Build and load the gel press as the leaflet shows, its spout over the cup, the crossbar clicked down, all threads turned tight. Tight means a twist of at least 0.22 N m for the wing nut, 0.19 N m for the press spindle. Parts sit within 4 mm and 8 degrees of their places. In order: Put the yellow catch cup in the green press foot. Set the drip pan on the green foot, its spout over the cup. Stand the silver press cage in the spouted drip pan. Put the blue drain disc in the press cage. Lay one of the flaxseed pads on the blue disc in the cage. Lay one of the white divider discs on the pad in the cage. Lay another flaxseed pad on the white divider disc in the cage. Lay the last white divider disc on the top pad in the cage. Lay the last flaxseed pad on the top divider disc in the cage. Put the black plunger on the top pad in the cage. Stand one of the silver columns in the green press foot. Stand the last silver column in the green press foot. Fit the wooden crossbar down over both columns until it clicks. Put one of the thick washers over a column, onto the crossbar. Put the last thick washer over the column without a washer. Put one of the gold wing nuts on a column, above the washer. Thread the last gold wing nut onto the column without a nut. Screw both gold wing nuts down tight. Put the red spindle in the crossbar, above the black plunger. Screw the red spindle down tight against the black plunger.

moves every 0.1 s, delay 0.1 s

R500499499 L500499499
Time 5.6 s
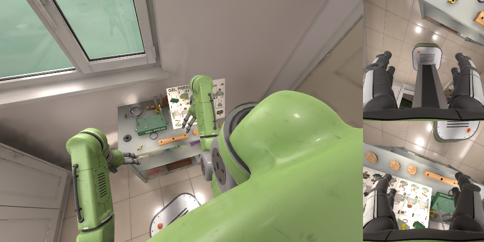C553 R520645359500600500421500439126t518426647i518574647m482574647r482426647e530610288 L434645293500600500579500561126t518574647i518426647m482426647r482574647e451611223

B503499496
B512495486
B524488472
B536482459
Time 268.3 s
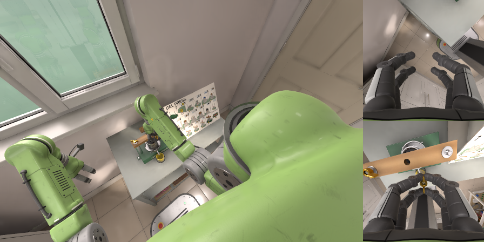C553 R467654347499600499586501552000t518494646i518507646m482507646r482494646e516613292 L394648289500600500596500471035t518526647i518475646m482475647r482525647e439612232

R512490542501476500500
R508497528501483500500
R504500514501491500500
hold
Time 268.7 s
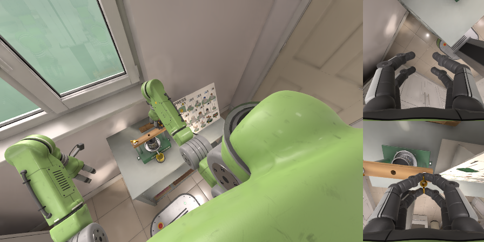C553 R470652360499600499570501572000t518494646i518507646m482507646r482494646e514608299 L394648289500600500596500471035t518526647i518475646m482475647r482525647e439612232

hold
hold
hold
hold
hold
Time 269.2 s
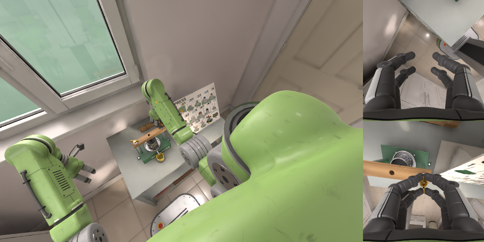C553 R470652360500600500570500572000t518494646i518507646m482507646r482494646e514609299 L394648289500600500596500471035t518526647i518475646m482475647r482525647e439612232

R500500499
hold
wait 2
R501502498
R501504498500499500500
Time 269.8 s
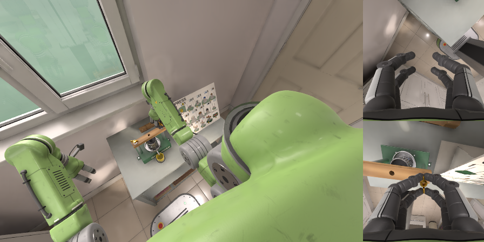C553 R470652360499600500570500572000t518494646i518507646m482507646r482494646e514609299 L394648289500600500596500471035t518526647i518475646m482475647r482525647e439612232

R500505498
R500505499e500499500
R501505499e500498499
R501504499e500497499 Le499501501
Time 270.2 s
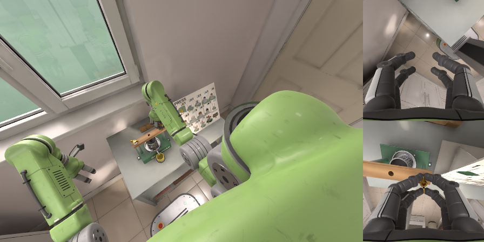C553 R470655360500600500569500572000t518494646i518507646m482507646r482494646e514610298 L394649289500600500596500471035t518526647i518475646m482475647r482525647e439613232

hold
hold
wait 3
R501499499
hold
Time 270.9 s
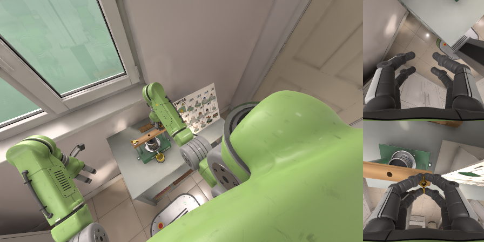C553 R470656360500600500569500572000t518494646i518507646m482507646r482494646e514610298 L394649289500600500596500471035t518526647i518475646m482475647r482525647e439613232

hold
L507499506500505500500t500495500i500504500m500505500r500495500
L515499514500511500500
Rr500529482 L525499526500520500500t500495500i500505500
L534500536500528500500t500494498i500508498m500509497r500492498
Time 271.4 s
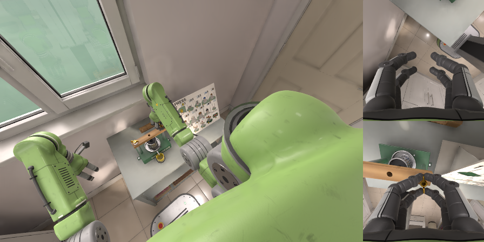C553 R470656360500600500569500572000t518494646i518507646m482507646r482494646e514610298 L401649297500600499588500452025t518520647i518479646m482479647r482521646e439613235

L542499545500534500500t500499500i500501500m500501500r500499500
L546499548501537500500
L547499550501538500500i500498501
L547500550501538500500
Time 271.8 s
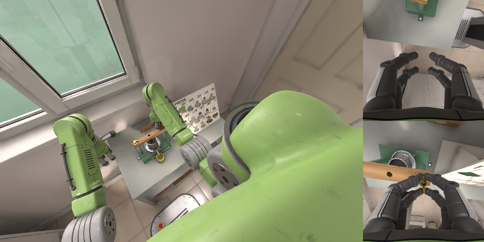C553 R470656359500600500569500572000t518494646i518507646m482507646r482494646e514610298 L419649317499600499552499415023t518519647i518480646m482481647r482519646e442611246

L544499547501537499500
L540499543501534499500
L531500533501526499500
L522501522501518500500
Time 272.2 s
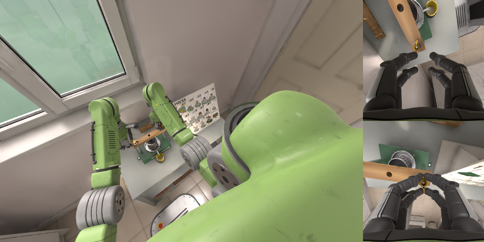C553 R470656359500600500569500572000t518494646i518507646m482507646r482494646e514610298 L433649332500600498515499401023t518520647i518480646m482480647r482520646e446608259

L511500510502509500500
hold
hold
hold
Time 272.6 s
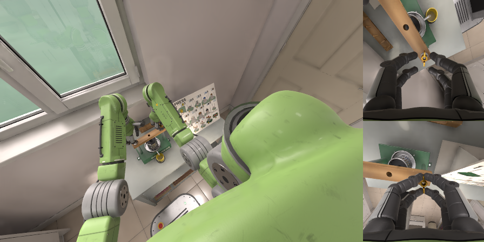C553 R470656359499600500569500572000t518494646i518507646m482507646r482494646e514610298 L436650335500600500507500400023t518520647i518480646m482480647r482520646e447608261

hold
hold
L499500499
L499500498
L499499498
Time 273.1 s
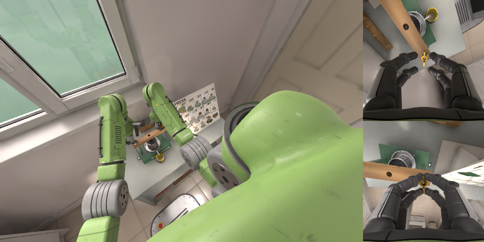C553 R470656359499600500569501572000t518494646i518507646m482507646r482494646e514610298 L436650335500600500507500400023t518520647i518480646m482480647r482520646e447608261

hold
hold
hold
L500503498
L499507497
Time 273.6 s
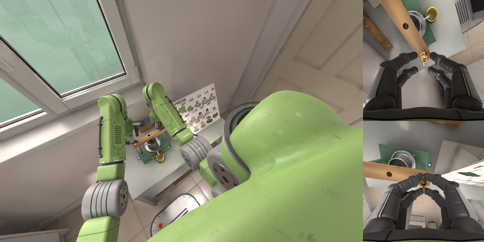C553 R470656359499600500569500572000t518494646i518507646m482507646r482494646e514610298 L436650335500600500507500400023t518520647i518480646m482480647r482520646e447608261

L499511497
L500513498
L500511498
L500508499
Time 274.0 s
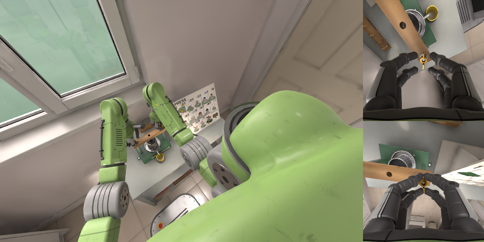C553 R470656359500600500569500572000t518494646i518507646m482507646r482494646e514610298 L435655334500600500507500400023t518520647i518480646m482480647r482520646e447611260

L500504499
hold
hold
Lt500497500i500502500m500503500r500498500
L500500498t500495500i500505500m500505500r500495500
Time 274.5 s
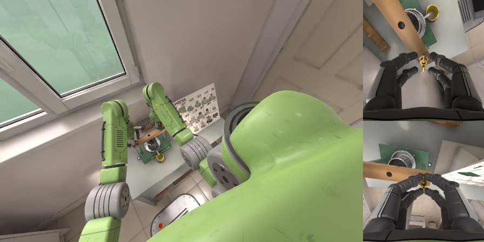C553 R470656359499600500569500572000t518494646i518507646m482507646r482494646e514610298 L435656335500600500507500400023t518519647i518480646m482481647r482519646e447612260

Lt500495500m500505500
L500501499t500495500i500505500m500505500r500495500
Lt500495500i500505500m500505500r500495500
Lt500495500i500505500m500505500r500495500
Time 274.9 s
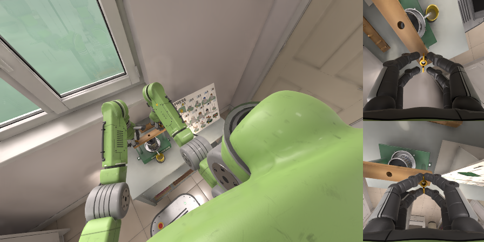C553 R470656359499600500569500572000t518494646i518507646m482507646r482494646e514610298 L435657335500600500507500400010t518512647i518486647m482487647r482514647e447612260

Lt500495500i500505500m500506500r500495500
Lt500495500i500505500m500506500r500495500
L500499498500501500500t500500499i500505500m500506500r500495500
R500500499500502500500 L500500498t500501500i500505500m500501500r500498500
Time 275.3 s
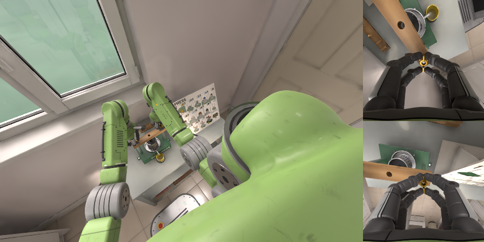C553 R470656359499600500569500572000t518494646i518507646m482507646r482494646e514610298 L435657335500600500506500400002t518509647i518491647m482492648r482509647e447612260

R500501499500503500500 L500501499500503500500t500494497i500506497m500508496r500494497
R500502499500505500500 L500501499500506500500t500485494i500518490m500520489r500482490
R500502498500510500500 L500501498500510500500t500478489i500528482m500529482r500471482
R500501498500519500500 L500501498500519500500t500478488i500531481m500531481r500468480
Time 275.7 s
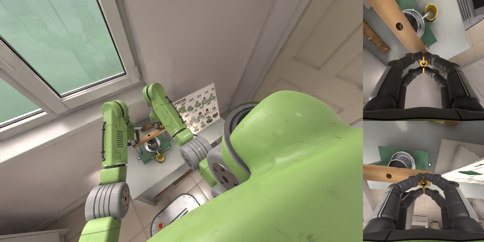C553 R470657359499600500575501566000t518494646i518507646m482507646r482494646e514611298 L435657335500600500498500400000t519506646i518492646m482494646r482508646e447612260

R501500499500530500500 L500500499500529500500i500531481
R501499499500544500500 L500500499500541500500m500530481r500469481
R501499499500556499500 L500500498500550500500
R501500499500561499500 L500500498500554500500
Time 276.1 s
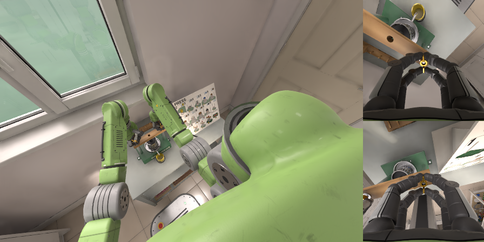C553 R470657359500600500600500504000t518494646i518507646m482507646r482494646e514614299 L436657334500600500439500421000t519506646i518493646m482494646r482508646e447610259

R501500499500563500500 L500500499500555500500e500489500
R501499498500563500500e499509503 L500500499500554500500
R501499498500563500500e499502501 L500500498500554500500e500494500
R501500498500562500500 L500500498500554500500
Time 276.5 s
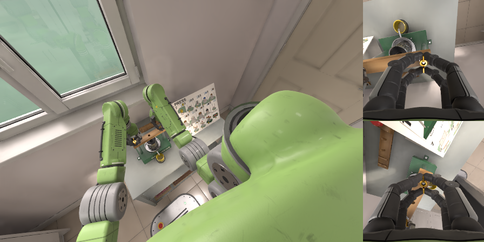C553 R470658359500600500574500433000t518494646i518507646m482507646r482493646e513617299 L436658334500600500403500476000t519506646i518493646m482494646r482508646e447607259

R502500498500562500500 L500500498500555500500
R502500498500562500500 L500500499500555500500
R501500498499562500500 L500500499500554500500
R501499498499562500500 L500500498501554500500
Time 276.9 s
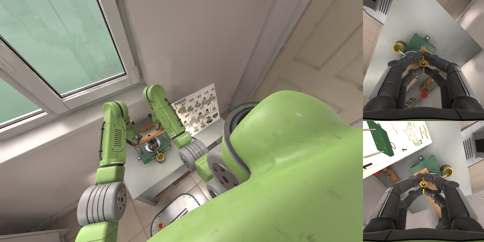C553 R470658359499600500496500400000t518493646i518507646m482507646r482493646e513621300 L436658334500600499414501550000t519506646i518492646m482494646r482508646e447604259

R501500498499563500500 L500500498501555500500
R501500498500563499500 L500500499500555500500
R501499498500563499500 L500500499500555500500
R501500498500562500500 L500500499500555500500
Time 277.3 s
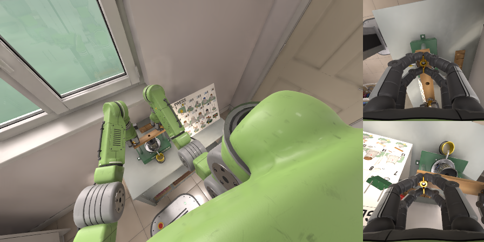C553 R470658360500600500420500440000t518494646i518507646m482507646r482494646e512623301 L436658334500600499473501596000t519506646i518492646m482494646r482508646e447601258

R501500498500562501500 L500500499501555500500
R501499498500562500500 L500500499501554500500e499499500
R501500498499563500500 L500500499500554500500e499503501
R501500498500563500500 L500500499500554500500
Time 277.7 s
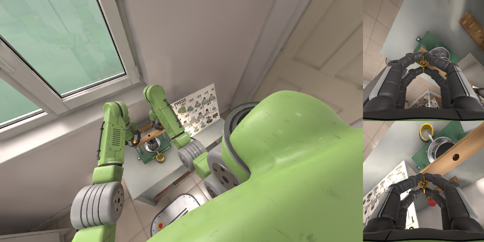C553 R470658360500600500403500524000t518494646i518507646m482507646r482494646e512623301 L436658334500600500548500588000t519506646i518493646m482494646r482508646e447600258

R501499498500562500500 L500500499500555500500e499502502
R500500498500562500500t500520488m500469480r500528483 L500500499500555500500
R500500498500563500500 L500500499500555500500e499501502
R501499498500563500500 L500500499500555499500t500479487m500529482
